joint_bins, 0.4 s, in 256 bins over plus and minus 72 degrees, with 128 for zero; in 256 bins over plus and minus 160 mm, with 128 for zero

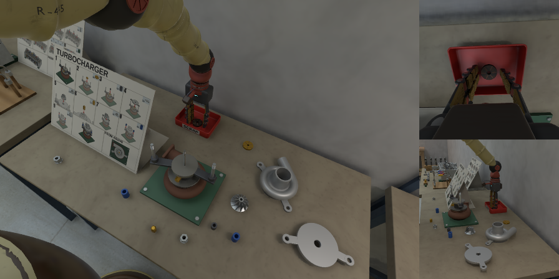R joints 22 70 20 45 0 44 3, 736 -283 26, 0 0 -100, -41 -91 0, 56. Torso joints 412. Base. Camera 115 -308 672, 63 -4 -78, 5 -99 9

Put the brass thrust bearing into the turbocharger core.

128 126 128 129 128 128 128 108 128 128 128 128
